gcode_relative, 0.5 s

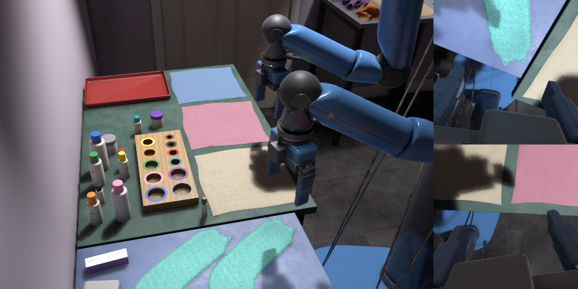R 294 -355 945, 0 0 -100, 0 -100 0, 94. L 460 -29 971, 0 0 -100, 0 -100 0, 94. Base. Camera 892 489 1565, -36 -71 -60, -89 45 1

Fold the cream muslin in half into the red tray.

T1 G91 G1 X2.7 Y0.8 Z-1.4 A0.0 B0.0 C2.3 S91.0
T2 G91 G1 X-0.7 Y-3.7 Z-1.6 A0.0 B0.0 C2.4 S91.0
